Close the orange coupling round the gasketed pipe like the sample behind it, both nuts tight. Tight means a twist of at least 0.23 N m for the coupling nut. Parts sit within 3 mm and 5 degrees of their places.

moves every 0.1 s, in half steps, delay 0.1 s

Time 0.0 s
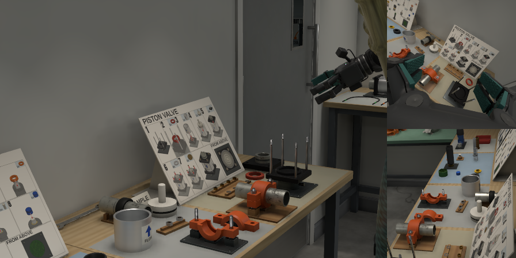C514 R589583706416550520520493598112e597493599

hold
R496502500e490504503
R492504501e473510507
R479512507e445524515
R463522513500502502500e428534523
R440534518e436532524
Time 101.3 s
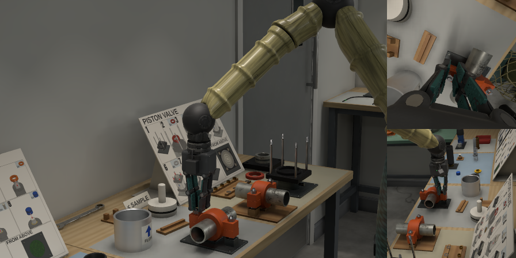C514 R504648649500600500587500450020e596520683

hold
R498500500500492498500
R492500503502454500500
R486500504502412500500
R482500504500392500500
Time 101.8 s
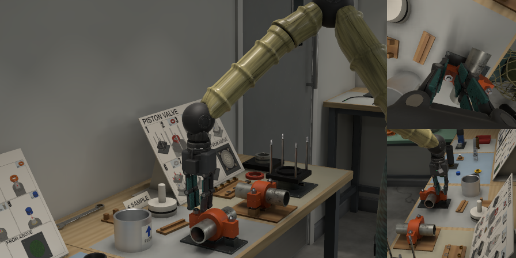C514 R503647649500600500592500460026e596521685

R482502500500390500500
R483500494500390500500
R484500488500390502500
R486500488500390502500
R490500485500390500500
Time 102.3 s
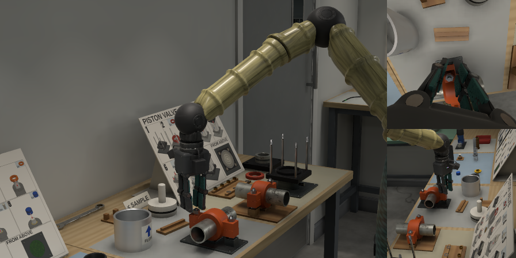C514 R499647648500600501581500559026e594536699

R492500483500390500500
R496502480500390500500
R501500480500390500500
R504500481500390500500
R508500483498390500500
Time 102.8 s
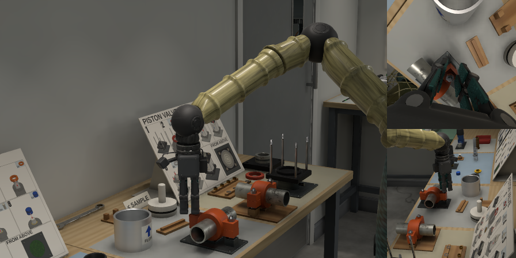C514 R497648644500600501489499599026e591548706

R510500485498394500500
R511502489500416500500
R509502495500442500474
R504502498500470500500
hold
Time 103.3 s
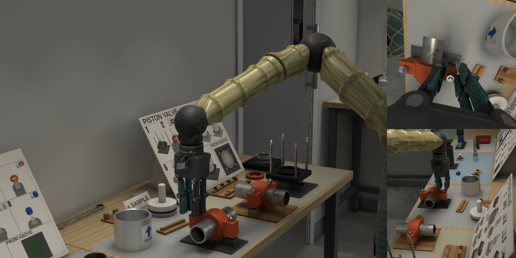C514 R499647641500600500418500557026e591555711

hold
R503500496500508500500
R498500500500548500500
R493502505498590498500
R491502509498610498500
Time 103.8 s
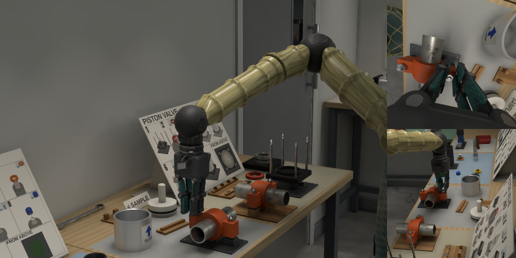C514 R498647642500600500424499565016e591554710

R494502513500614500500
R498502514500614500500
R502502514500614498500
R504502514500612498500
R508502513500612498500
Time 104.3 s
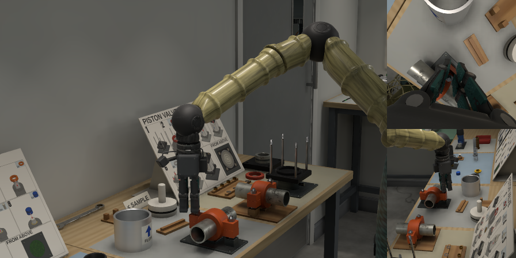C514 R497647646500600500517500599016e592545705

R512500513500614500500
R513502510500614498500
R517502508500614498500
R517500504502612498500
R518500500501612496500
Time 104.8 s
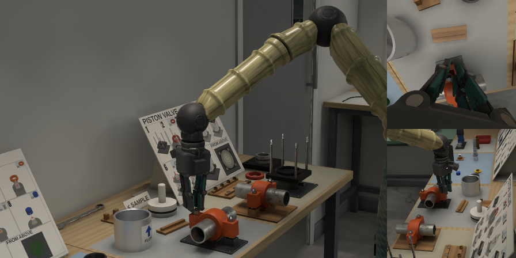C514 R500648649499600499594501533016e596533697

R518500498500608496500
R516500496500586496500
R510500497502560498510
R506500497502530498500
R502500500500510498500
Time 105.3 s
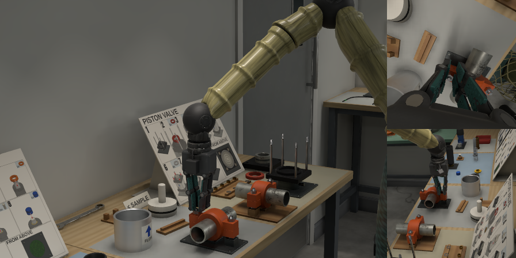C514 R504648649499600500587501450019e596520683

hold
R500500500
hold
hold
hold
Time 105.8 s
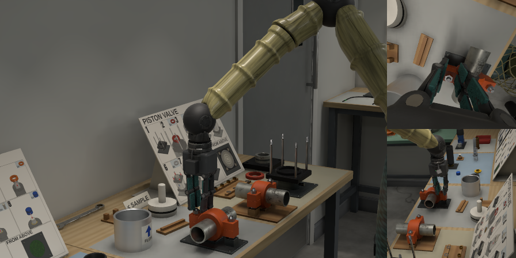C514 R504648649500600500584500446026e596520683

R492500503500452500500
R484500504500406500500
R483502506500392500500
R482500500500390500500
R483498492500390502500
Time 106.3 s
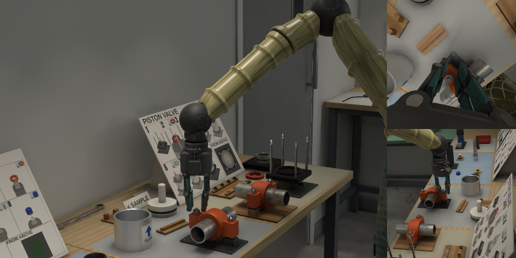C514 R501648650500600500600500500026e596528693

R482500488500390502500
R486502488500390500500
R490502485500390500500
R492500483500390502500
R496498482500390502500
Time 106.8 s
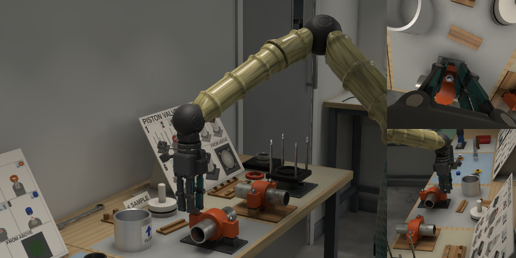C514 R497648647500600500549500587026e593542703

R500500482500390500500
R504502481500390500500
R508500481500390500500
R510500485500394500500
R511502489500416500500
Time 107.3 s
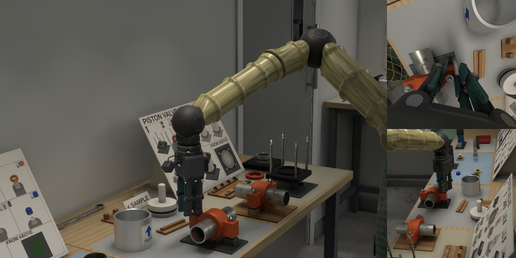C514 R497648642500600500449500586026e591552709

R509502495500442500474
R504502498498470500500
hold
R503500496500500500500
R502500498500508500500
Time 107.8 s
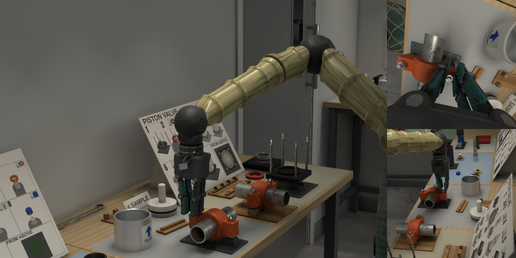C514 R499648641500600500415500553016e591556711

R496500500500548500500
R491500507500590500500
R491500511500610498500
R494500513500614498500
R496500515500614500500
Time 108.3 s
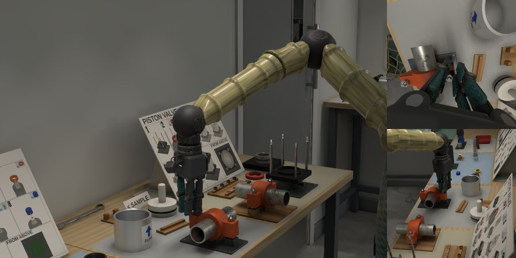C514 R497648643500600500455500590016e591551708

R500500516500612500500
R504500516500612500500
R508500515500614498500
R510500513500612498500
R513500510502610498500
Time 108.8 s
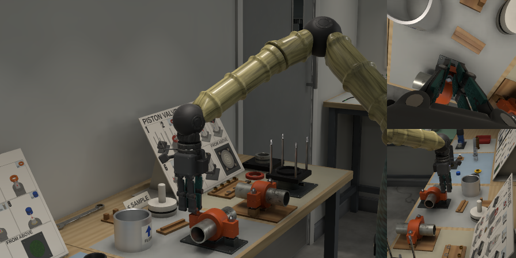C514 R497648648500600500557501582016e593541703

R515500508502612498500
R517500504500612498500
R518500500500610498500
R518500498500606496500
R514500496500584496500
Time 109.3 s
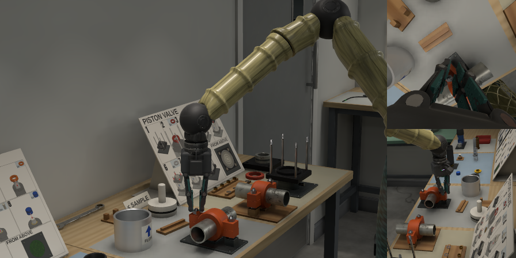C514 R502648650499600500600501491016e596527692

R507500495501556496510
R504500498502530498509
hold
hold
R498498500500492498500
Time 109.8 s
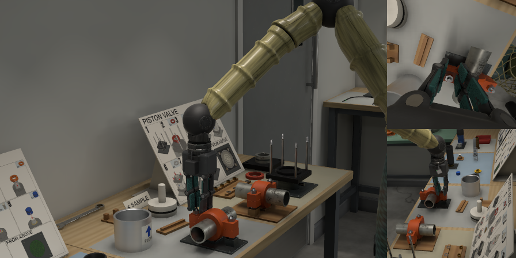C514 R504648649500600500584500446025e596520683

R492498501500452500500
R486500504500410500500
R484502504500394500500
R482502498500390500500
R481500492500390502500
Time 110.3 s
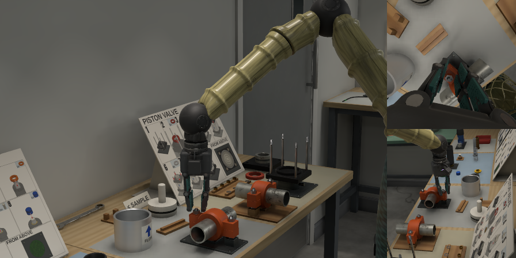C514 R501648650500600500600500500025e595529693

R483500490500390502500
R487500490500390500500
R490500485500390500500
R494500481500390500500
R496500480500390502500
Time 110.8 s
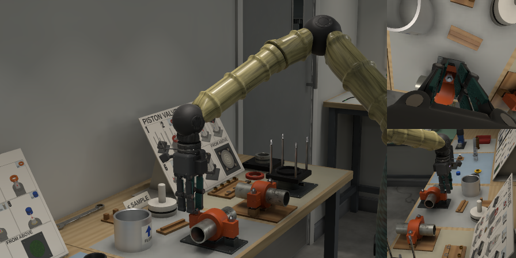C514 R497648647500600500550500587025e593542703

R500500482500390502500
R504500483500390500500
R508500483500390500500
R510502483500394500500
R511502489500416500500
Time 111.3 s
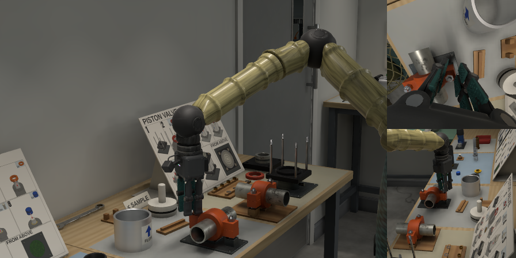C514 R497648642500600500449500586025e591552709

R509502495500442500475
R506502497500470500500
hold
hold
R502500498500510498500
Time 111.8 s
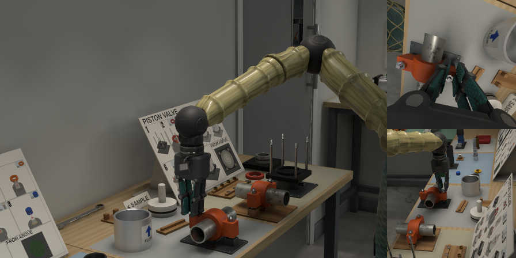C514 R499648641499600500415499553016e591556711

R496500500498548498500
R491500507498590498500
R491500511500608498500
R494500513500612498500
R496500515500614500500
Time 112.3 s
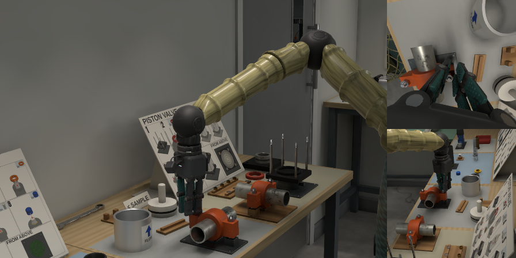C514 R497648643500600500455500589016e591552708

R500500516500614500500e506466481
R504500516500614498500e508466481
R508500515500614498500e509460477
R510500513500612498500e511456472
R513500510502612498500e510454467
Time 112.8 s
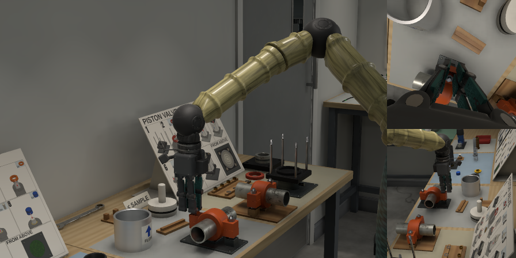C514 R497648648500600499556501583016e593542703

R515500508502612498500e509452463
R517500504502610498500e507446457
R518500500500610498500e504442449
R516500498500606498500e501444443
R514500496500584496500
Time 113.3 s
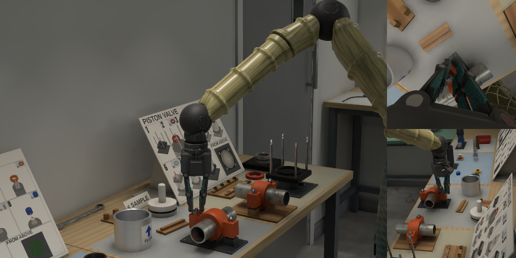C514 R502648650499600500600501491016e596528693

R509498495500558496510
R504498498500530498508
hold
R500500500
R500500500500500498500
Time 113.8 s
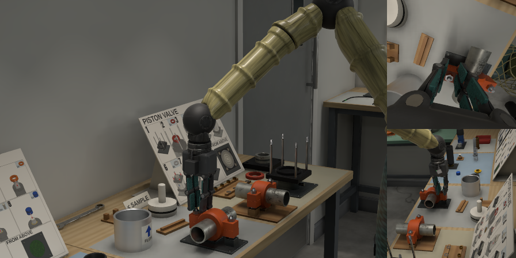C514 R504648649500600500585500447024e596521685

hold
hold
hold
R492500503500452500500
R484500504500406502500
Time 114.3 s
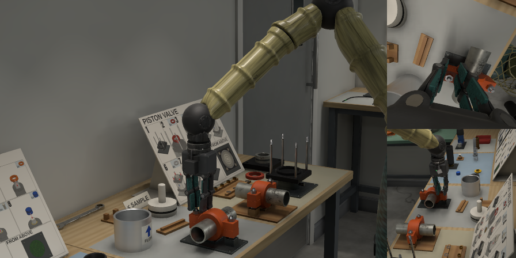C514 R504648649501600500587500451024e596521685

R482502504500392502500
R484502498500390500500
R483500492500390500500
R483500490500390502500
R486500488500390502500
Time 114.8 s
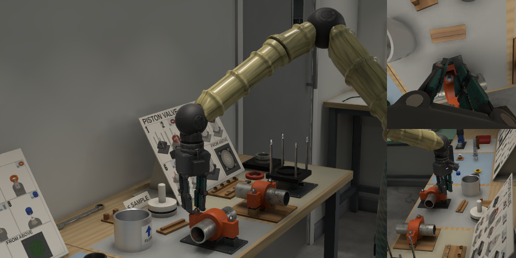C514 R499648649500600500587500550024e594536699

R490500485500390502500
R492500483500390500500
R496500480500390500500
R500500480500390502500
R504500481500390502500
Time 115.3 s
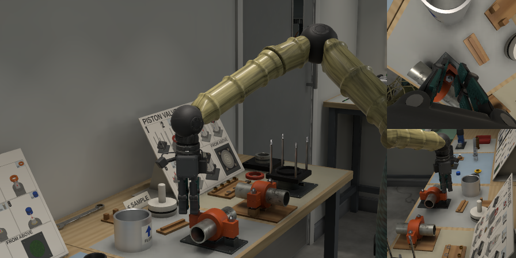C514 R497648645500600500499500600024e591548706

R508500483500390500500
R510500485500394500500
R511502489500416500500
R509502493500442500476
R506502497500470500500
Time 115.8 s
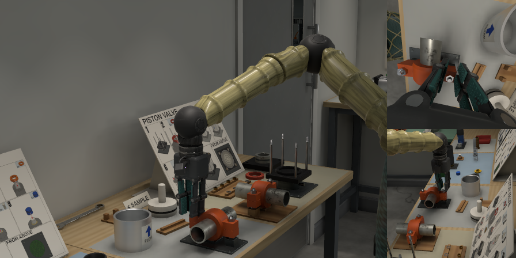C514 R499648641500600500420500560024e591556711

hold
hold
hold
hold
hold
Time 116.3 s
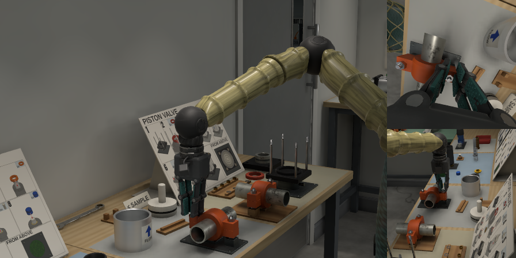C514 R499648641500600500415500553016e591557711

hold
R501498496500508500500
R496498500500546498500
R491498505500588498500
R491498509500606500500
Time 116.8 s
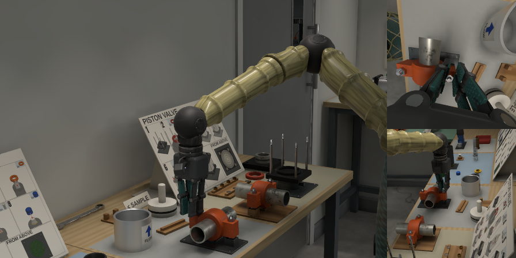C514 R498648642500600500430500571016e591555711

R494498513500610500500
R496498515500610500500
R500498514500610500500
R504498514500610500500
R506498513500610500500
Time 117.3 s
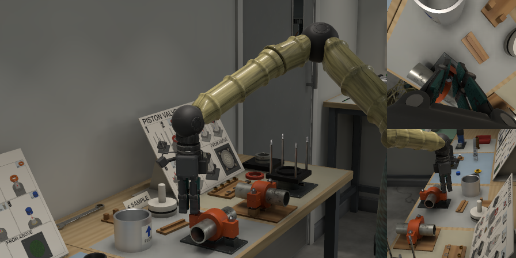C514 R497648646500600500525500597016e592547706

R510498513500608498500
R511498511500608498500e511462476
R513498508500608498500
R515498504500608498500
R516498502500610498500
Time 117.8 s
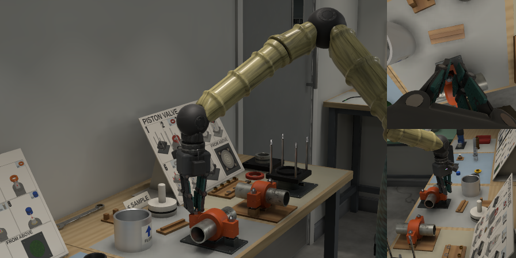C514 R500648650499600500596501528016e595536699

R518496498500612498500
R516496496500600498500
R511496495500576498500
R507496495500548498500
R504496498500524498500
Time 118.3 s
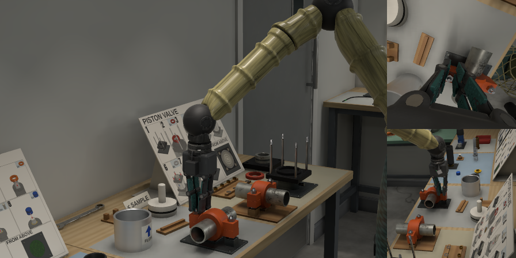C514 R504649649499600500583501445016e596522686

hold
hold
R502496500500502500510
R502496500500502500505
hold
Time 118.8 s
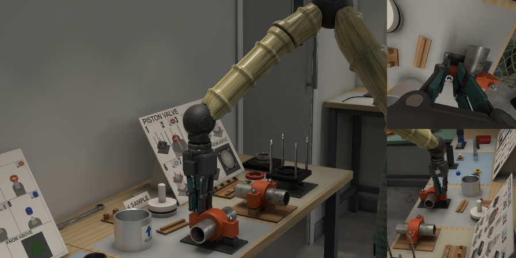C514 R504648649500600500580500440025e596521684

R500500500
hold
hold
hold
R500492498
R500484498
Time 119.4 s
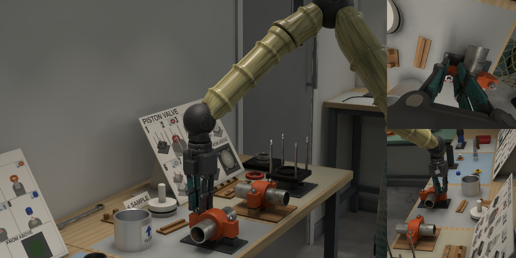C514 R504648649500600500580500439021e596521684

R500468500
R504452500500500500508
R513442494500500504500
R525438491503500512522
R537440487507500521500
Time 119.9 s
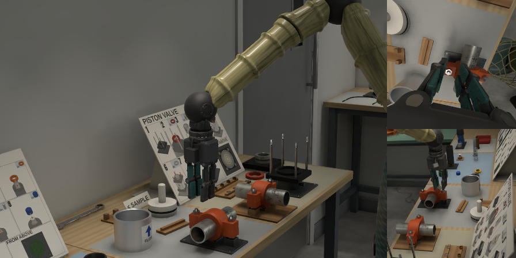C514 R506638649499600500579501439030e603517684

R547442486507500527518
R551444486508500531500
R549446486508500531512
R543454487507500525500e590470477
R533464488506500515500e566492500
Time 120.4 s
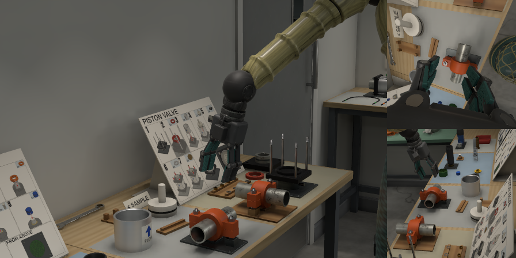C514 R518622645473596507576526440069e629505678

R519478494503500508500e539510521
R508488499500500504500e519516526
Re506510517
R502498498
hold
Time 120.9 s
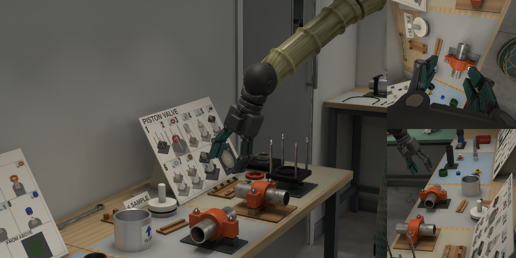C514 R523617644464593510573534441069e640506681

hold
hold
hold
hold
hold
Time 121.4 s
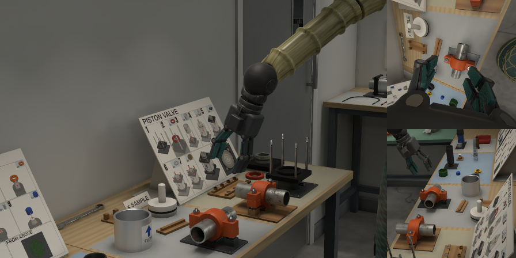C514 R523617644465593510573534441069e640506681

hold
hold
hold
hold
hold
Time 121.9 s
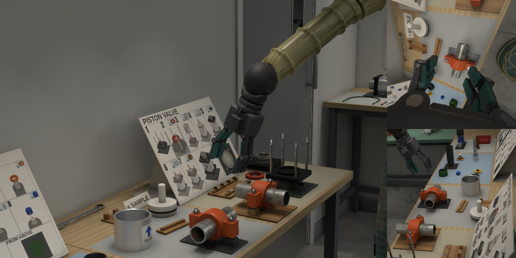C514 R523617644465593510573534441069e640506681

done
